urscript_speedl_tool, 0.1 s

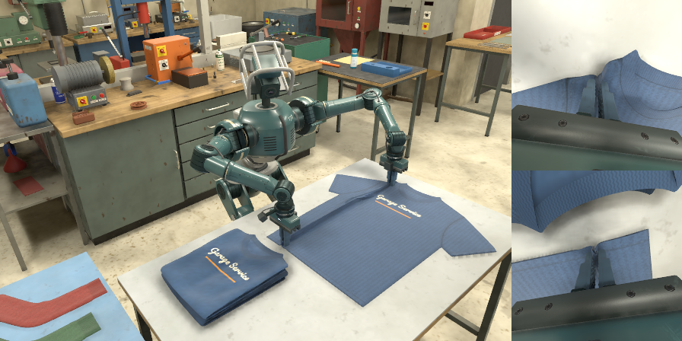R 67 909 1140, 1 100 -1, -61 1 79, 7. L 554 909 1522, 1 100 0, 61 -1 -79, 7. Base. Camera 1724, -2 48 88, 100 4 0

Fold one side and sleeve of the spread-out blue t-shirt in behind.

speedl(in_tool([0.004, 0.005, 0.000, 0.04, 0.03, 0.00]), a=5) # right
rq_move(237) # right
speedl(in_tool([0.007, -0.007, 0.008, 0.00, 0.00, 0.00]), a=5) # left
rq_move(237) # left
set_base([0.000, 0.000, 0.00])
